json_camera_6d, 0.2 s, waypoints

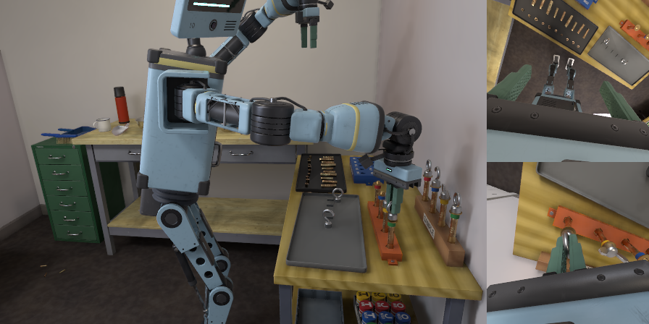R 382 116 921, 5 95 31, -37 -27 89, 7. L 239 -431 1324, 7 95 32, 10 31 -95, 110. Base. Camera 558, -6 -95 -31
{"right": {"position": [0.382, 0.116, 0.921], "rotation": [-0.926, 0.157, -0.344, -0.375, -0.270, 0.887], "gripper": 0.007}, "left": {"position": [0.239, -0.431, 1.324], "rotation": [0.992, -0.095, 0.078, 0.104, 0.310, -0.945], "gripper": 0.110}, "base": [0.000, 0.000, 0.000]}

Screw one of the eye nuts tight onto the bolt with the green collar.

{"right": {"position": [0.383, 0.116, 0.922], "rotation": [-0.926, 0.165, -0.341, -0.375, -0.273, 0.886], "gripper": 0.047}, "left": {"position": [0.239, -0.431, 1.324], "rotation": [0.992, -0.094, 0.078, 0.104, 0.310, -0.945], "gripper": 0.110}, "base": [0.000, 0.000, 0.000]}
